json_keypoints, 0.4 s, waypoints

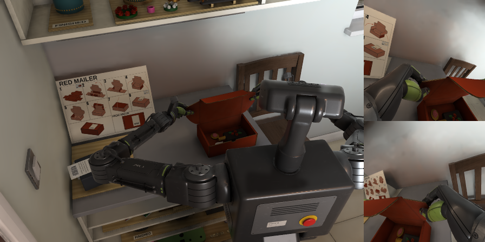R 627 -112 944, -9 86 -50, 99 11 1, 0, tips 15 41 124, 20 53 125, 6 53 125, -10 40 62, -21 40 56. L 572 178 944, 25 -83 -50, -96 -28 -1, 0, tips 15 -39 124, 23 -50 126, 6 -51 124, -10 -40 61, -21 -40 55. Base. Camera -445 299 1794, 75 -6 -66, -11 -99 -3
{"right": {"points": [637.8, -215.6, 1004.5, 617.0, -113.5, 944.1, 636.9, -111.2, 944.3], "thumb": [14.5, 40.9, 123.7], "index": [20.2, 52.5, 125.2], "middle": [5.8, 53.0, 124.9], "ring": [-9.7, 40.2, 62.0], "little": [-20.8, 39.9, 55.7]}, "left": {"points": [541.9, 277.8, 1003.7, 561.9, 175.5, 943.5, 581.1, 181.1, 943.6], "thumb": [14.8, -38.9, 123.8], "index": [23.5, -49.9, 125.6], "middle": [6.4, -51.3, 124.4], "ring": [-9.9, -40.1, 61.2], "little": [-20.7, -39.6, 55.2]}, "base": [0.0, 0.0, 0.000]}

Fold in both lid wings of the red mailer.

{"right": {"points": [619.4, -217.0, 1004.7, 611.8, -113.7, 943.2, 632.1, -114.2, 943.3], "thumb": [20.2, 74.3, 105.5], "index": [19.2, 35.2, 117.2], "middle": [5.0, 37.3, 116.2], "ring": [-9.7, 41.0, 57.6], "little": [-21.1, 40.7, 52.7]}, "left": {"points": [523.7, 271.1, 1003.1, 556.5, 172.6, 942.2, 574.8, 180.6, 942.2], "thumb": [19.8, -72.8, 105.9], "index": [17.9, -30.1, 115.6], "middle": [5.2, -37.0, 115.9], "ring": [-9.8, -41.0, 56.7], "little": [-21.2, -40.6, 52.0]}, "base": [0.0, -0.1, 0.000]}
